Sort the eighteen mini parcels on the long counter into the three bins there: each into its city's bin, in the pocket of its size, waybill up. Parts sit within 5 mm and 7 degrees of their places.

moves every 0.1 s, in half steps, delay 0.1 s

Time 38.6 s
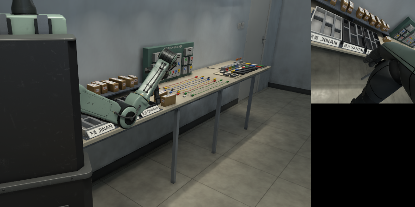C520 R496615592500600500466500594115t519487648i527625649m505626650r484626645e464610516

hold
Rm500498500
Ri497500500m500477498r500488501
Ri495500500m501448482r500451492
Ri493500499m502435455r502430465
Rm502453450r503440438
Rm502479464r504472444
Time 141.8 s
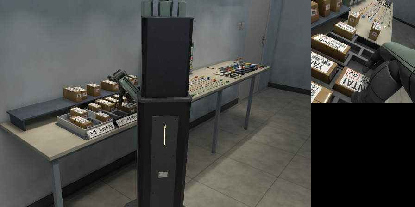C520 R447661706479596516565501576039t519516649i519594650m508554576r486551567e503644620

R417472526r500499508
R410476527t500501500m500500507r501499507
R409478529m500500507r501499506
R409480529500500500500r501499505
R412480528m500500504r500499503
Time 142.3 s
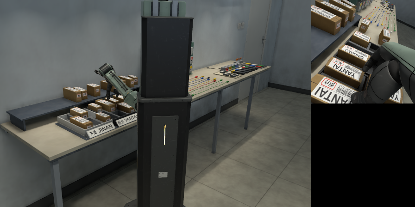C520 R423654713480597516565501576039t519516649i519596650m508553587r487549577e483641634

R410478527
R410478527
R414480529
R422482525
R439486519
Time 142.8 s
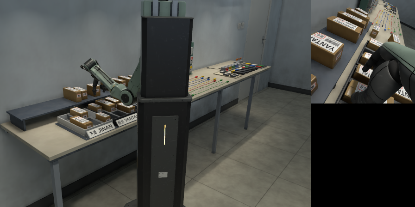C520 R397648722481597516566501576039t519516649i519596650m508553590r487548579e458630647

R459490512
R481494505
hold
hold
hold
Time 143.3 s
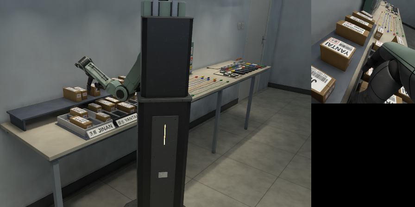C520 R391647724480597516565501576039t519516649i519596650m508553590r487548579e454627649

hold
B499500498
B497500492
B493500484
B490500477
R502498501 B487500472
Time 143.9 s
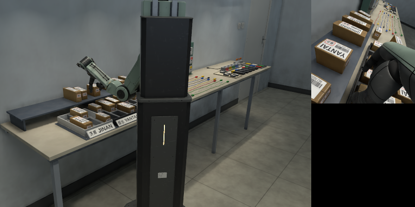C520 R397647727481597517569501573039t519516649i519596650m508553590r487548579e457627649

B484500465
B482500459
B480501454
R503500499 B478501448
B476501447
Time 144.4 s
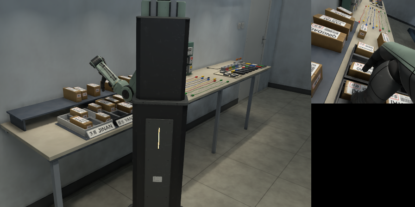C520 R418647733484597520579501561039t519516649i519596650m508553590r487548579e465627647

B476501445
R500498500 B476501443
B475501441
B475501442
B477501444
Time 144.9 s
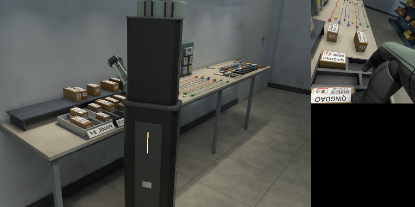C520 R453647736489597523591501541039t519516649i519596650m508553590r487548579e477627642

B478500446
B479500449
B481500453
B484500457
B486500463
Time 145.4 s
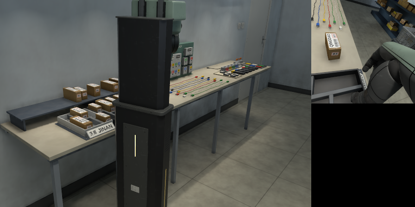C520 R483647732494597525598501521039t519516649i519596650m508553590r487548579e487627634

B489500470
R497502501 B492500478
B496500485
R497500501
hold
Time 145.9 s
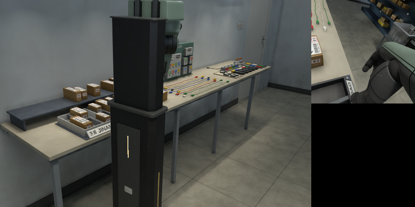C520 R496647728496597526599501511039t519516649i519596650m508553590r487548579e490627630

hold
hold
hold
hold
hold
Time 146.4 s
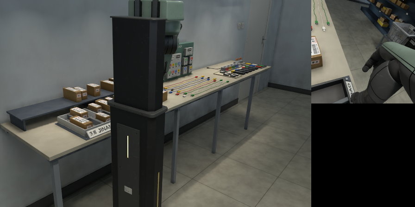C520 R497647728496597526599501510039t519516649i519596650m508553590r487548579e491627630

hold
B503500500
B510500501
B520500501
B530500499
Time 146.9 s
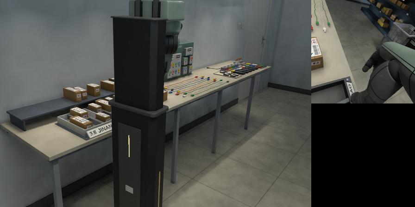C520 R497646731497597526599501511039t519516649i519596650m508553590r487548579e493627634

B538500498
B545500498
B551500499
B555500500
B558500501
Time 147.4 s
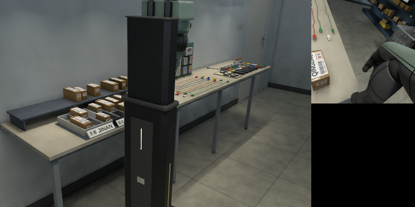C520 R512647752496597526599501511039t519516649i519596650m508553590r487548579e507627655

B559500502
B558500502
B555500502
B550500502
B544500502
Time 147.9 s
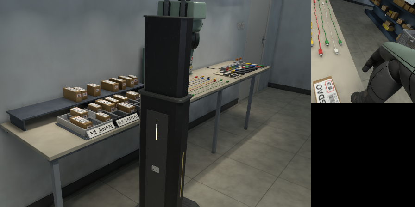C520 R527647776496597525599501512039t519516649i519596650m508553590r487548579e521627676

B537500501
B529500501
B520500501
B510500501
hold
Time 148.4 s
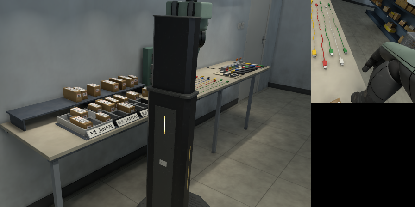C520 R536647790496597525599501512039t519516649i519596650m508553590r487548579e532627693

hold
hold
hold
hold
hold
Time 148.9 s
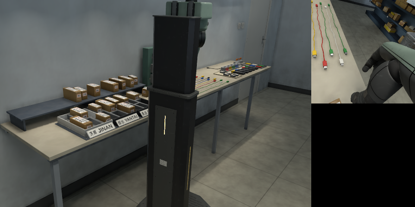C520 R536647790496597525599501512039t519516649i519596650m508553590r487548579e532627692

hold
hold
hold
hold
B502500503
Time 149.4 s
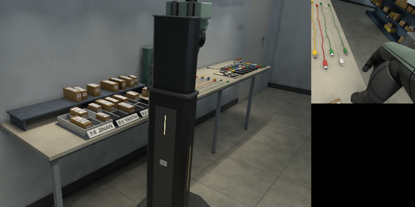C520 R536647790496597525599501513039t519516649i519596650m508553590r487548579e532627692

B506500513
B511500525
R499502502 B517501536
B521501545
R497502501 B524501551
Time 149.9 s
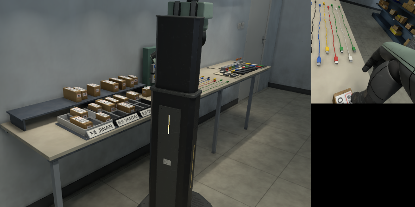C520 R523647794493597525598501522039t519516649i519596650m508553590r487548579e529627696

B526501555
B527501557
B525501556
B523501552
B520501545
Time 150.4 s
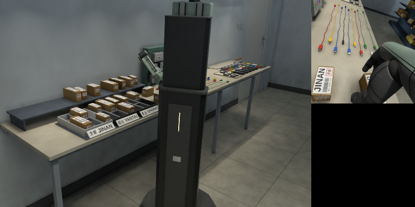C520 R494647799488597523591501542039t519516649i519596650m508553590r487548579e520627704

B516501535
B511500524
R502498501 B505500511
R504498501
R503498499
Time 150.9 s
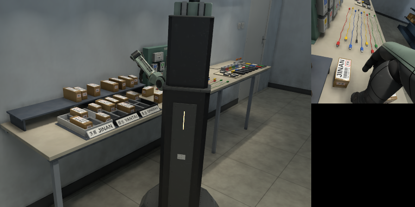C520 R480647800487597522586501550039t519516649i519596650m508553590r487548579e515627709

hold
hold
hold
hold
hold
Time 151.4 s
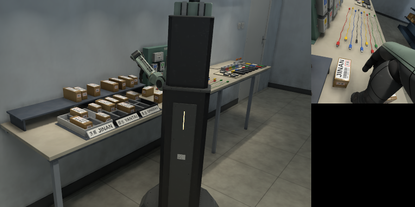C520 R480647800486597522586501550039t519516649i519596650m508553590r487548579e515627709

R491492512502500501500t500502500i500497500
R478486530504498501500
R463484550506496502500t501506499i501494499m500500498r500500498
R453486565507496505500t500502500i500499500m499500500r500500501
R448484574509496505500t500503500i500497500r500500501
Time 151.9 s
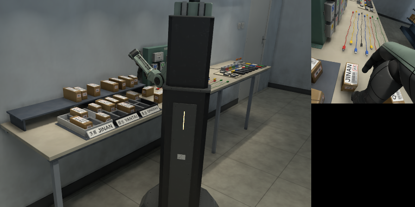C520 R474644808485596524585500552033t520520649i520591649m508553589r487548578e512623713

R447484576510494506500t500499500i500502500m500500501
R444484577510494506500i500501500
R444486577510494506500
R447486576510494506500
R452490569509496505500
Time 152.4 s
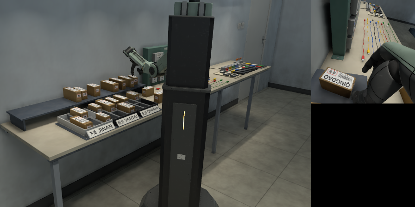C520 R458640832478592532582500557034t520519649i520593650m508553589r487548580e501605728

R463494552507498505500
R477500532505498504500
R490502515
hold
hold
